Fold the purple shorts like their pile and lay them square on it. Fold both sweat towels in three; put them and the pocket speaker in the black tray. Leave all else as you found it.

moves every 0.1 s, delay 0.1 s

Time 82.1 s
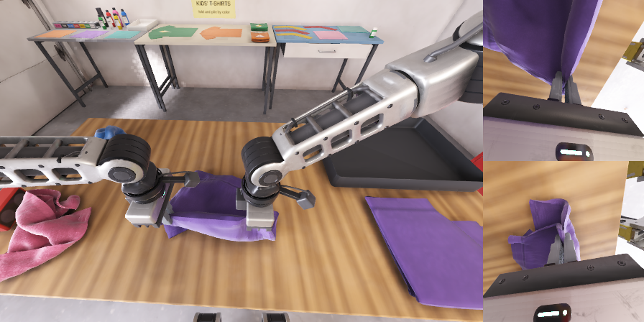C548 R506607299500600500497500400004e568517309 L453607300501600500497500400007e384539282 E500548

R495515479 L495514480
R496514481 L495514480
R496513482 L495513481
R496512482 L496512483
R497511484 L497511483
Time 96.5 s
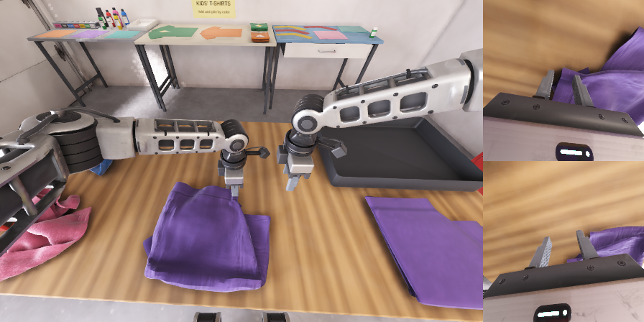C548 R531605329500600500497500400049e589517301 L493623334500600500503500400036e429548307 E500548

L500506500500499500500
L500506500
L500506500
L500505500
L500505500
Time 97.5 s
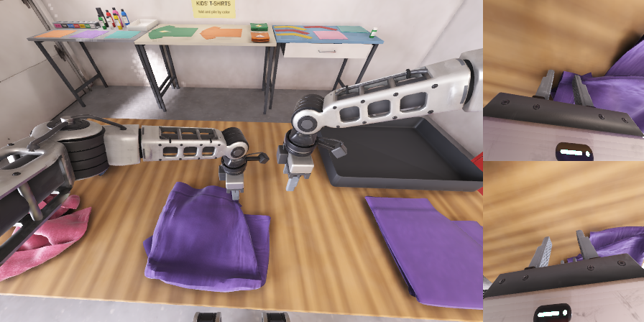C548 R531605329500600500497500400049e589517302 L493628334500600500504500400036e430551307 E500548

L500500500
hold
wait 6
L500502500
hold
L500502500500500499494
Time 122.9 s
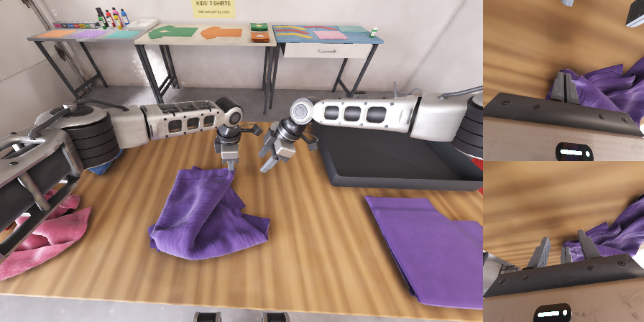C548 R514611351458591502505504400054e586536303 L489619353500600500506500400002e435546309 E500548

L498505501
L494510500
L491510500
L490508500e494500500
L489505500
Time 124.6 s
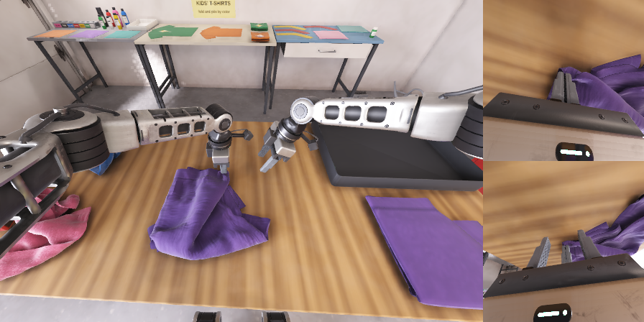C548 R514610351458591502505504400054e587536303 L482624354500600500505500400002e430548308 E500548

L500499499500500500538
L500497499
R500501499499500501500 L500494500500499501500
L499487501
L498481501500500500500
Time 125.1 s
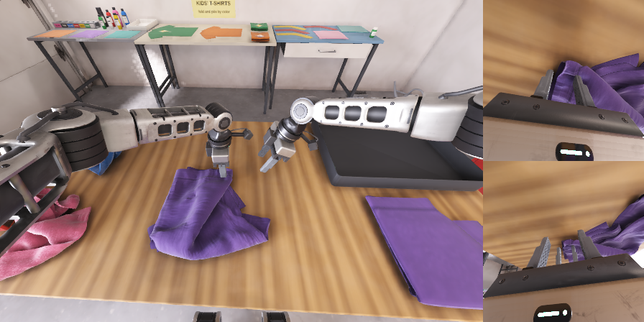C548 R514610351457590501505504400054e587536303 L482622353500600500506500400040e430547308 E500548

L496478501
R500500500500500499500 L495480501500500500503
R499501500501500497500 L492485502500501500500
R496501501501500495500 L489490502500502500500
R492501501501500493500 L485493501
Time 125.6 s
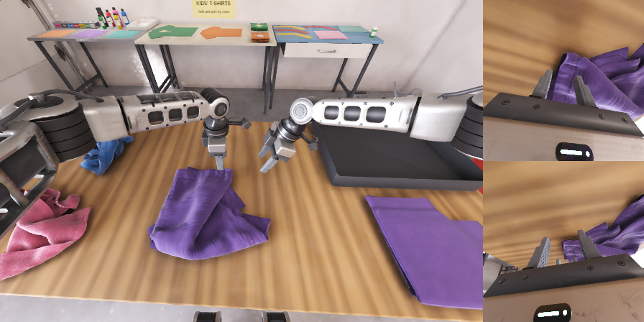C548 R514611351459591501505504400054e586536304 L480613354500600500505500400043e426542308 E500548

R488500501501500493500 L481494501500502500505
R485501501501500494500 L477495501500502500500e481493495
R482501501501500494500 L474496500499502500500
R480500501501501494500 L472496500499502500500
R479500501502501494500 L470497500500502500504
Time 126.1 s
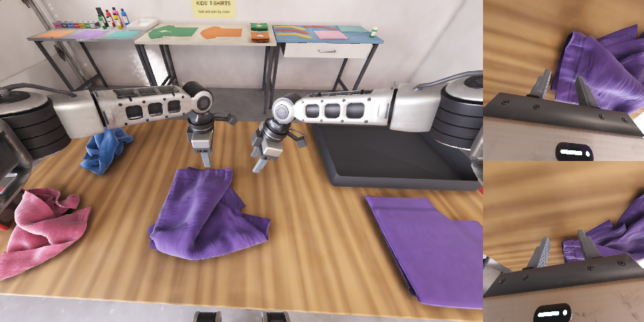C548 R507611351470595503505505400054e577534308 L469609354500600500502500400048e418540306 E500548

R479501501501500494500 L469497500500502500500
R479501501501500495500e472495506 L469498500
R480501501501500496500 L471499500500501500500
R481500501501500496500 L472500500500501500503
R483501501501500496500 L474500500500501500500
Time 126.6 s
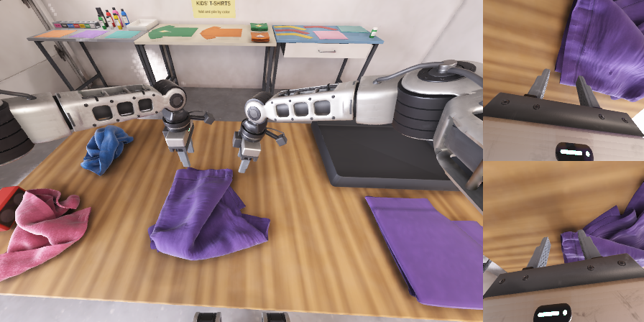C548 R496612352479598505505506400054e563532311 L453609354500600500499500400052e407539301 E500548

R485501501501500497500 L478500500500501500500
L487500500
R498500500
hold
hold
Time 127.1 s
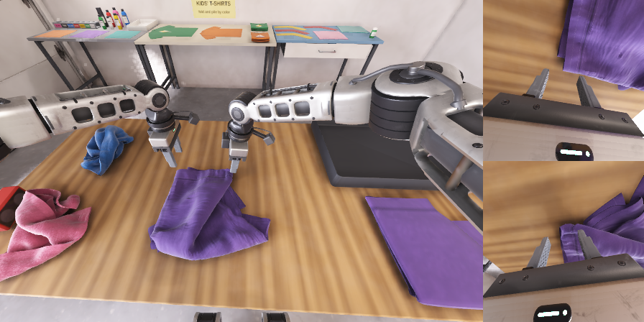C548 R491612352484598506505507400054e556533311 L444608354500600500497500400055e402539298 E500548

R499500500 L500500500500500500503
R497500500499500500500 L501502499
R495501500498501499500 L502503499
R495502500498501499500 L503504498499500501500
R495502500498501500503 L503504498499500501505
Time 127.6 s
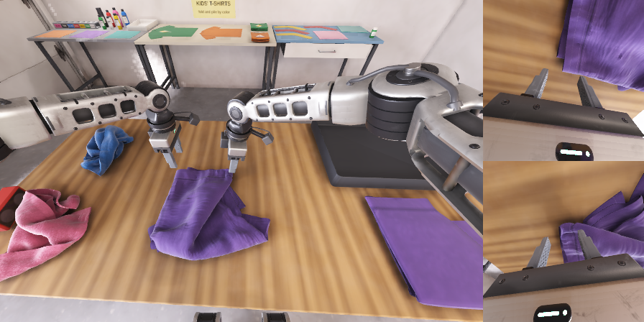C548 R489612352484599505505506400054e554533311 L445609354500600500497500400058e402539298 E500548

R495502500498501500500 L503505498499501500500
R495502500498501500500 L503505499
R494502500498500500500 L503505499499500500500
R494503499498500500500 L503505499
R495503499498501499500 L503505499499500500506
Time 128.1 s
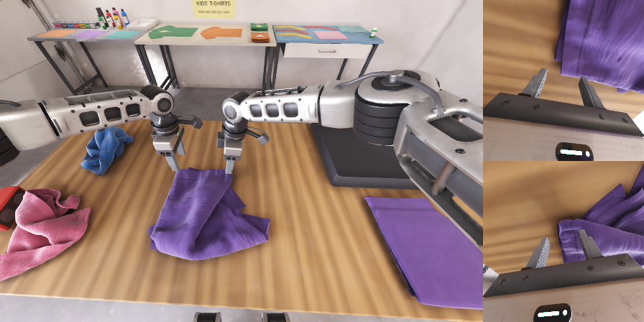C548 R487614352484599501504502400057e550535311 L446612353499600498497498400063e403540299 E500548

R496503500498501499500 L502505499499500500500
R496503501498501500500 L502505499
R497503501498501500500 L502505498499500500500
R497504500498501499500 L502505499
R497504499498500499500 L501506499499500500500
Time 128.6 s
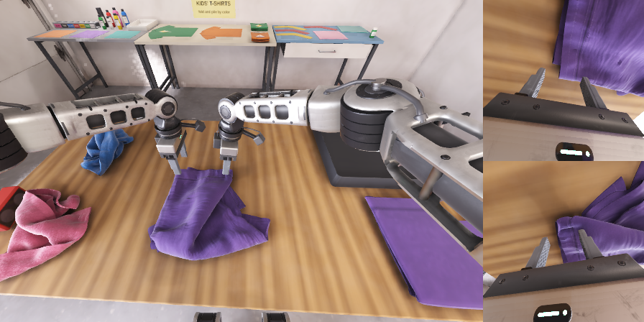C548 R484615352485599498502498400057e546538311 L447614353499600496497496400069e405542300 E500548

R498504499498500500500 L501506499
R499504500 L501506500e502498502
R499504500499501500500 L501505500e502499502
R500504500 L500505500
R500504500 L500506499499500500500
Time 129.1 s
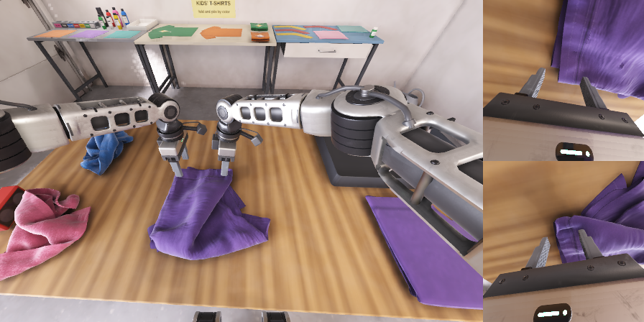C548 R483617352486599495501495400057e543540310 L448617352499600496497496400069e406542300 E500548

R500505500 L500506500
R500505500 L500506500
R500505500 L500506500
R500506500 L500506500
R500506500 L500506500
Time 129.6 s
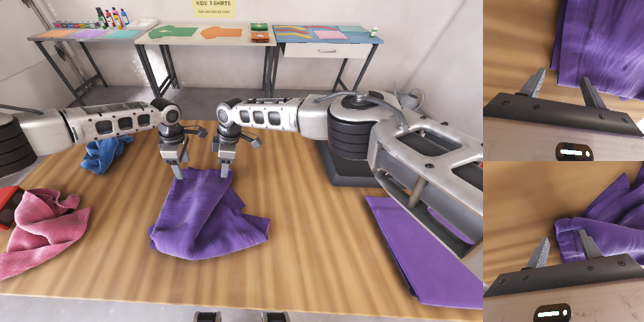C548 R483619352486599495501495400057e542541310 L448620352499600495497495400069e407544300 E500548

R500506500 L500506500
R500506500 L500505500
R500506500 L500505500
R500506500 L500505500
R500506500 L500505500
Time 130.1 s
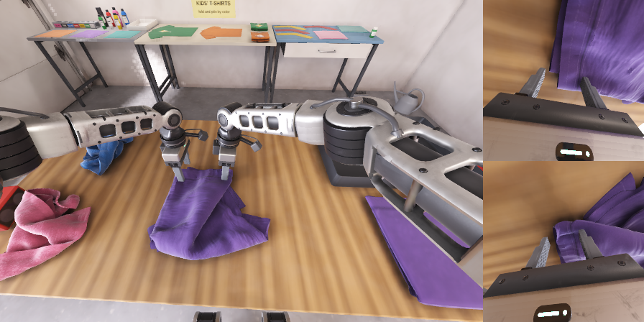C548 R483623352486599495501495400057e541544309 L448623352499600495497495400069e407545300 E500548

R500506500 L500505500
R500505500 L500506500
R500505500 L500505500
R500505500 L500505500
R500505500 L500504500
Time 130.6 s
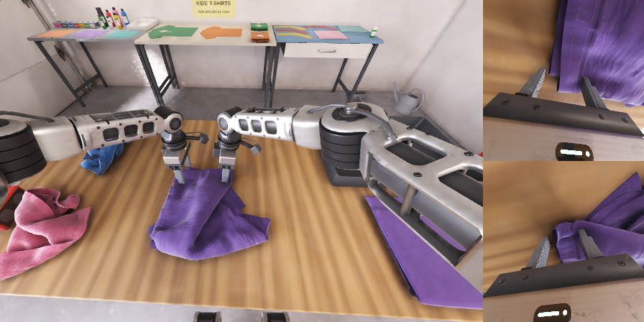C548 R483626352486599495501495400057e540546308 L448626352499600495497495400069e408547301 E500548

R500505500 L500505500
R500505500 L500505500
R500505500 L500505500
R500505500 L500505500
R500505500 L500505500
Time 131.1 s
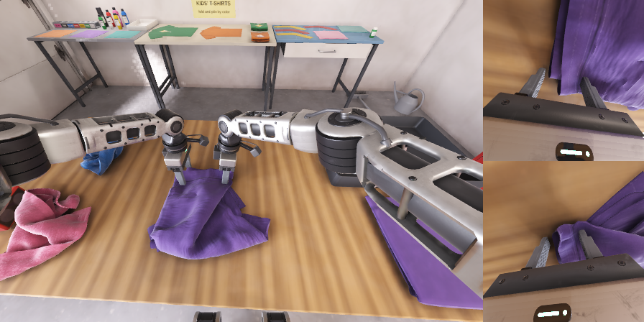C548 R483628352486599495501495400057e539547308 L448628352499600495497495400069e409548301 E500548

R500506500500500499500 L500506500
R500500500 L500500500
R500500500500500500500
hold
L500501500
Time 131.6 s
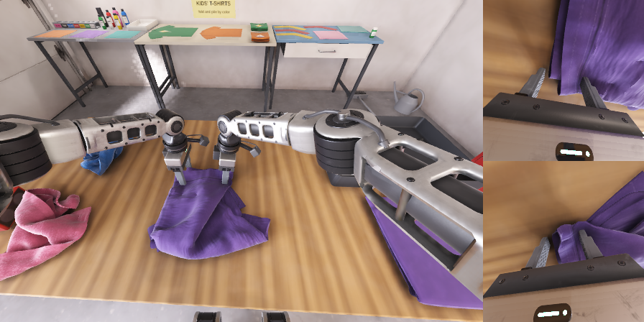C548 R483628352486599494501494400057e539548307 L448628352499600494497494400069e409548301 E500548

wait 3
R500502500 L500502500
R500503500 L500503500
L500503500
R500503500 L500504500
hold
R500503500500500499495 L500504499500500500494
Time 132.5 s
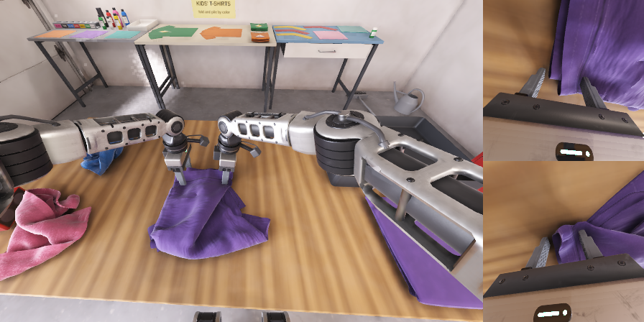C548 R483628352486599494501494400057e539548308 L448629353499600494497494400069e409548301 E500548

R500504499 L500504498
R500503498500500500495 L500503497501500500493
R500503496 L500503495
R500503496500500500494 L499504495500500500493
R500503495 L499504495
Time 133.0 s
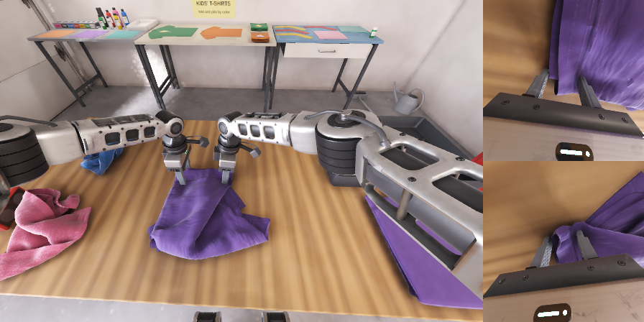C548 R483628351486599494501494400041e539548308 L448628351499600495497494400049e408548300 E500548

R500503496500499500494 L499503496500500500493
R500503496 L499503495
R500503497500500500494 L499504495500500500493
R500503496 L499504495
R500503496500500499494 L499504495500500500493
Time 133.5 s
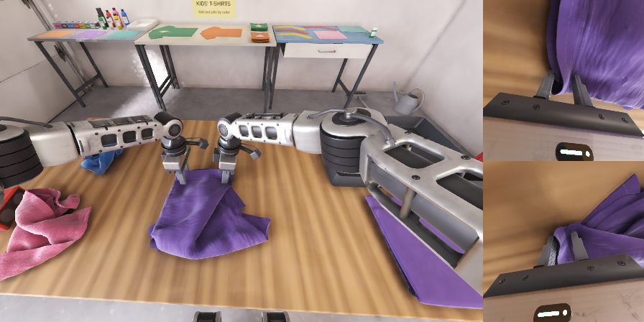C548 R483628349486599494501494400028e541547308 L448628349500600494497494400035e406548299 E500548

R500503495 L499503495
R500504496500500500494 L499504495500500500493
R500503496 L499504494
R500504496500500500493 L499504495500500500493
R501504495 L499504495
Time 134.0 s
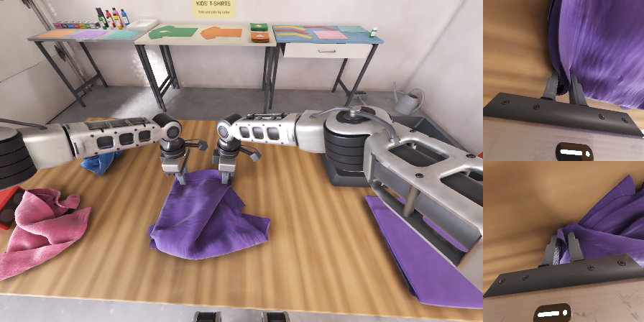C548 R483628347486599494501494400012e543547309 L448628347500600495497495400014e405548298 E500548

R501504495500500499496 L499504495500500501494
L499504494
R500504497500500500495 L499504495500500500494
R500503497499500500495 L499504497499500500494
R501504498 L498505498499500500495
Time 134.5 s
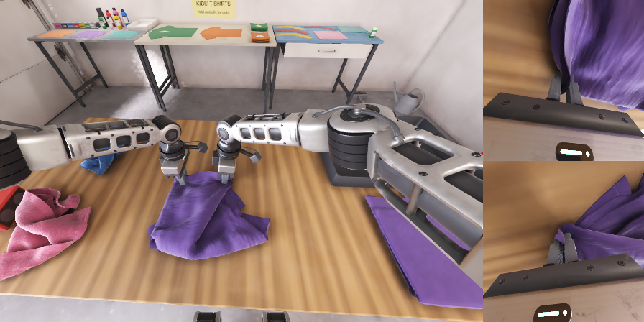C548 R483628346485599495501495400006e544546309 L448628345500600495497495400010e403548298 E500548

L498505499499500501495
L498504499500500501495
hold
hold
hold
R501498498500500498500 L498499498
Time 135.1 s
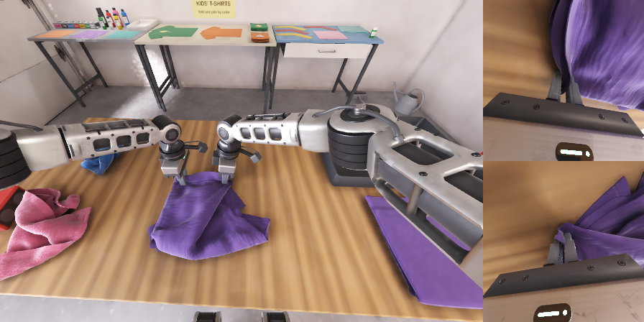C548 R483628346486599494501494400006e544546309 L448628345500600495497495400010e403548298 E500548

R501492496501501498500 L498493497500500500500
R500487496502501497500 L499488497501500500500
R501484497502501497500 L500483498502500500500
R501482497502502497500 L500482498502500500500
R501482497502502497500 L500481498
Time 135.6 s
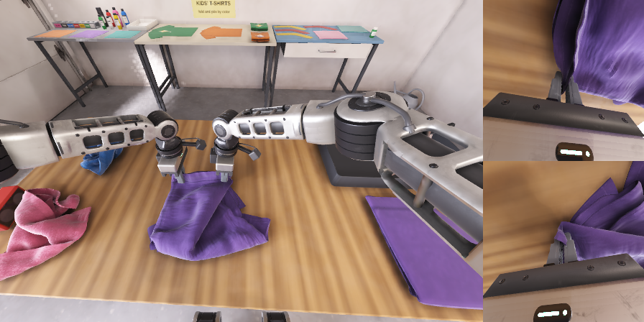C548 R483622344490599497499497400005e546542310 L448622344500600497497497400009e401546296 E500548

R501480496502501497500 L500480497501500500500
R500479495501501497500 L500479496502500500500
R500478494e501481502 L501478496
R501477493500501499500 L501477495
R502476493500500499500 L501476494
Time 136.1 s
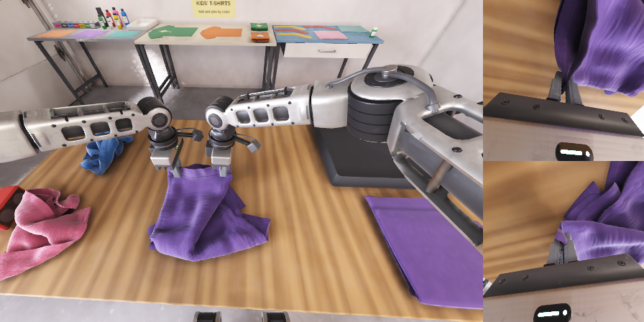C548 R484611342494600500497500400005e547534311 L448612342500600500497500400009e397541294 E500548

R501476492500500498500 L501476493
R501475491 L501475493
R502474491500500499500 L502474492e496487498
R503473491500500499500 L502473491e496485498
R503472490 L502473490
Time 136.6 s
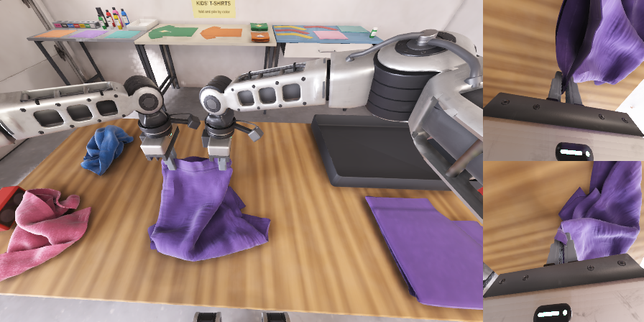C548 R485598337496600500497500400005e551525311 L449598338500600500497500400009e394536293 E500548

R503472489499500498500 L502473490
R503471490 L504471491
R504471490500500498500e505479496 L504470491
R505470490 L504470490
R505469490500500498500 L504469491
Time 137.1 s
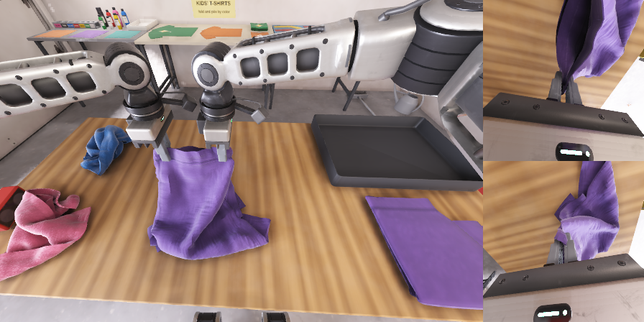C548 R486582332499600500497500400005e554515310 L450583333500600500497500400009e392529291 E500548

R505469492 L505469492
R506468492501500499500 L506468492501500500500
R507467493503500499500 L506467492503500500500e501484499
R507466492504500499500 L507466493504500500500e502481499
R507467492504500500500 L508467493503500500500
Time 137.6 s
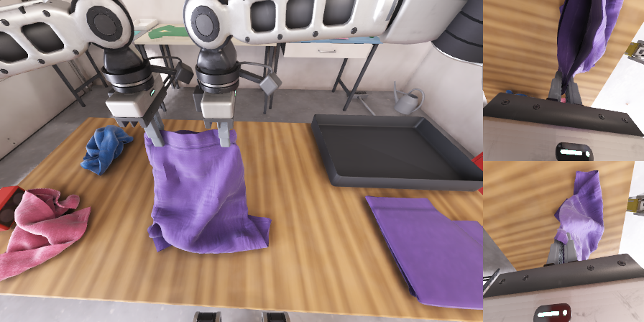C548 R490565327501600503497503400005e558505307 L453565328500600503497503400008e392522291 E500548

R508467493504501500500e510479490 L508467493503500500500
R509467494503500500500e509479489 L508467493504500500500
R509467494503500499500 L509467493504500500500
R509467494503500499500 L509467494503500500500
R508468495504500500500 L508469496503500500500
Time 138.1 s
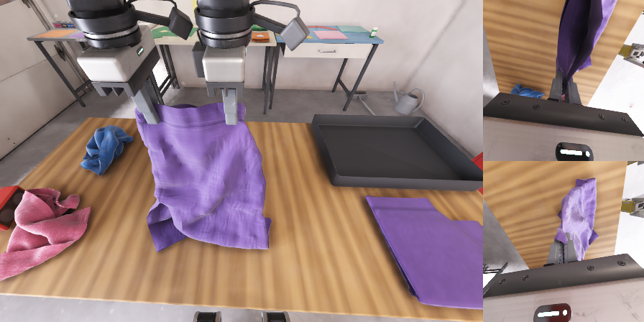C548 R494548324501600509497509400005e563494302 L458548325500600510497510401007e394513291 E500548

R508470496504500500500 L508470497504500500500e506480498
R508472497505500500500 L508471497504500499500e505475494
R508472499505500499500 L508472498505500499500e505477494
R507473499506500499500 L507474499506500500500e506482496
R507475499506500500500 L506475500506500500500e506482495
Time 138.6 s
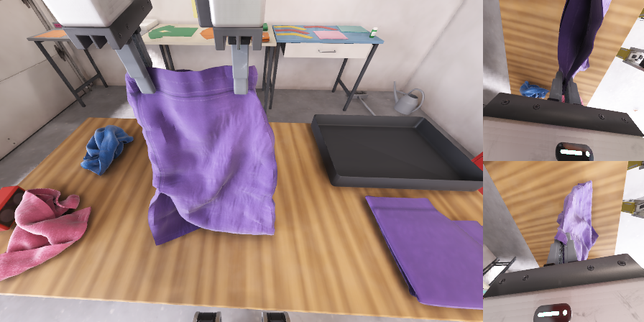C548 R498532322501598518497518402005e567487297 L462532323501598518497518402007e397502290 E500548

R506477499506500500500 L506476500505500500500e505480492
R506477500505500500500 L506477499505500500500e506482493
R506479500505501500500 L506479499505500500500
R506480500505501500500 L506480500505500500500
R505481500504500499500 L505482501505500500500
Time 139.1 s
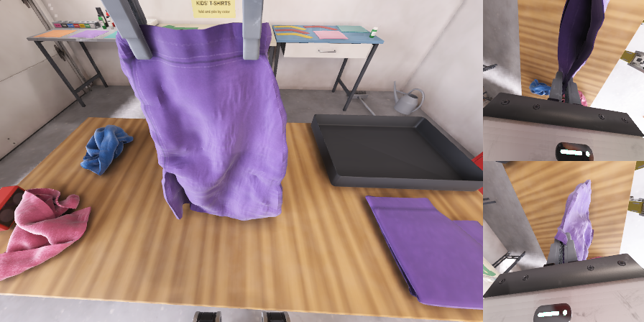C548 R501520322501596527497527404005e570482292 L465520323501596527497527404007e401493287 E500548

R505482501504500499500 L504483501504500500500
R504485501504500500500e503492492 L504484501503500500500e504490496
R504487501504500500500 L504486500503500500500e504488494
R503492500 L503492500e502492495
L501497500501500500500
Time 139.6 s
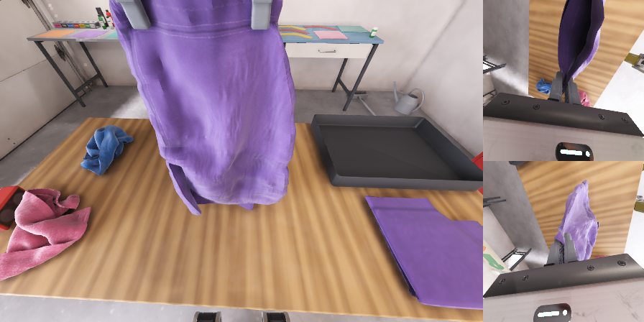C548 R504512322502594534497534406005e571478288 L468512323501594533497533406007e404488285 E500548

hold
hold
hold
hold
hold
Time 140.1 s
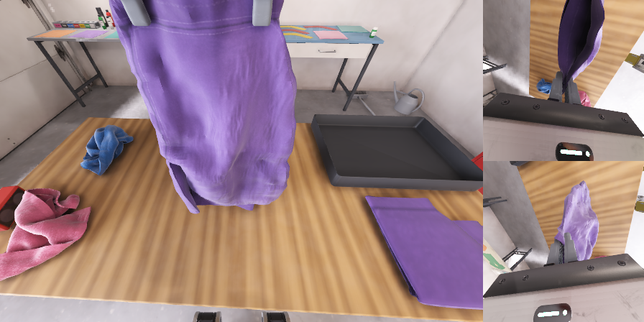C548 R504512322502594534497534406005e571478288 L468512323501594533497533406007e404487285 E500548

hold
hold
hold
R500499500
hold
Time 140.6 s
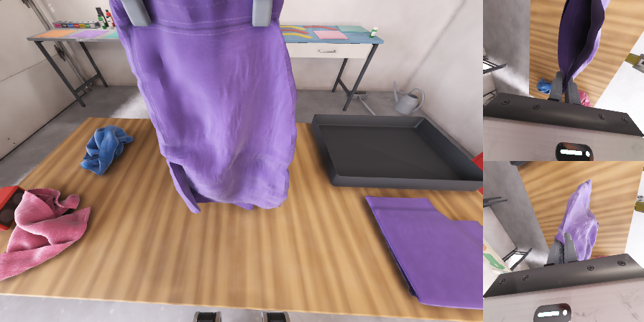C548 R504512322502594534497534406005e571478288 L468512323501594533497533406007e404487285 E500548

hold
hold
hold
hold
hold
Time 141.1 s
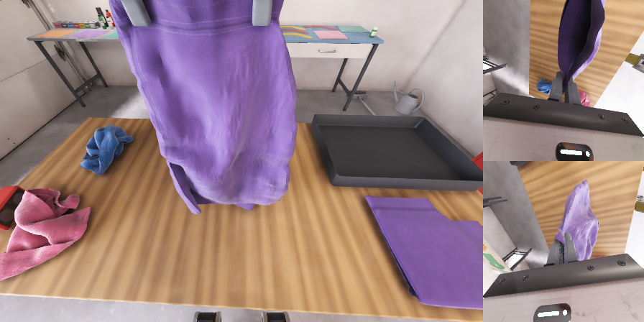C548 R504512322502594534497534406005e571478288 L468512323501594533497533406007e404487285 E500548

hold
hold
hold
hold
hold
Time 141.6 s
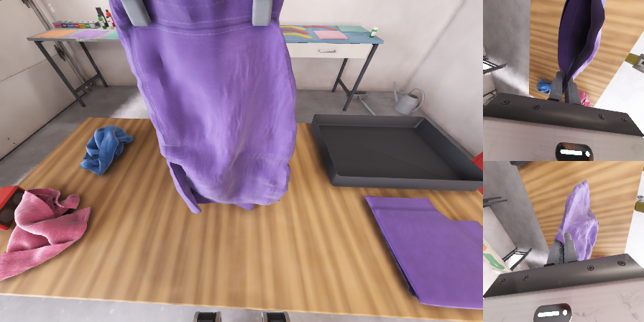C548 R504512322502594534497534406005e571478288 L468512323501594533497533406007e404487285 E500548

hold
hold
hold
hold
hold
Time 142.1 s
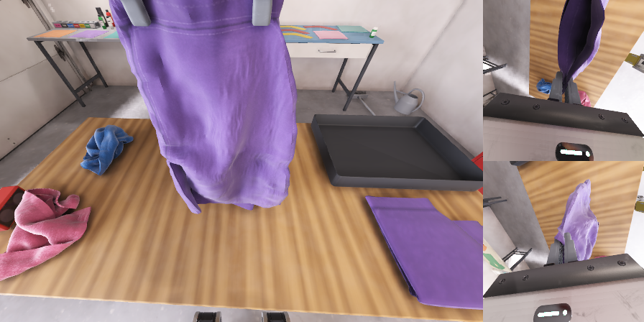C548 R504512322502594534497534406005e571478288 L468512323501594533497533406007e404487285 E500548

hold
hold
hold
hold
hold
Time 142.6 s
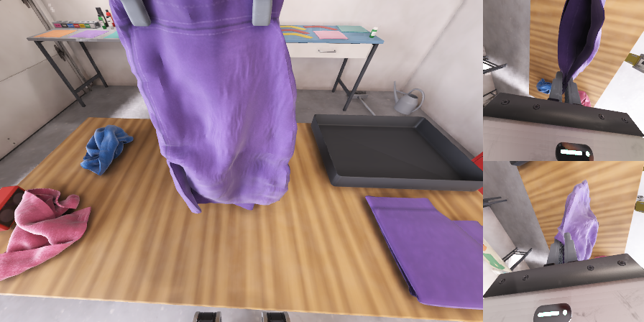C548 R504512322502594534497534406005e571478288 L468512323501594533497533406007e404487285 E500548

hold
R498499502500497501500 L497499499501498499500
R495498504501495501500 L494498498501495499500
R493498506501494501500 L493498498502493500500
R492498506502493500500 L492498497502493500500e497494492
R491498507502492500500 L492497497502492500500e496492489
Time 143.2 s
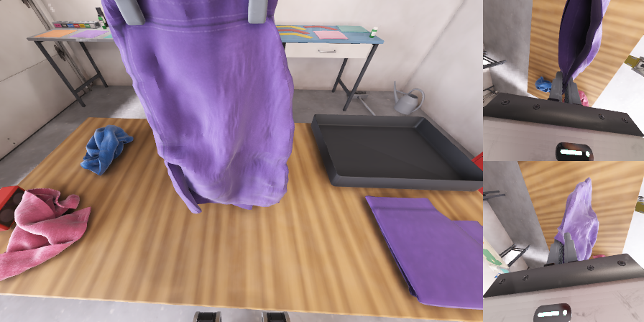C548 R502511324499594535502535406005e570478289 L466511323499594535503535406007e403487284 E500548

R490498507502491500500 L491497496502492500500e497492489
R490498507502491500500 L491497496502491501500e497494491
R489497508502491500500 L491497497502490501500e498495493
R488497508503490501500 L491497497502490500500e498496494
R488498509503489501500 L491497496502490500500e498493490
